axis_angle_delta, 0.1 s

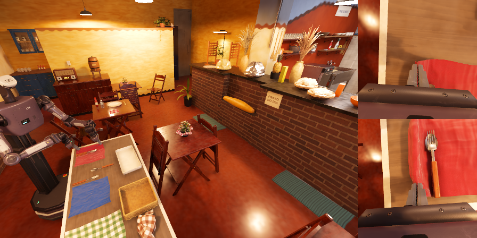R 416 81 52, 32 27 -91, 59 -81 -3, 2. L 587 199 50, 19 17 -97, 59 -81 -3, 2. Base. Camera 1619 -957 1065, -14 86 -49, 99 15 -1

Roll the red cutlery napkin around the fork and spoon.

right position: 0.7 -1.0 0.6; rotation: 0.81 0.59 0.00 3.2; gripper: 0.3
left position: 0.6 -0.8 0.6; rotation: 0.82 0.57 0.00 2.5; gripper: 0.3
base: 0.0 0.0 0.0
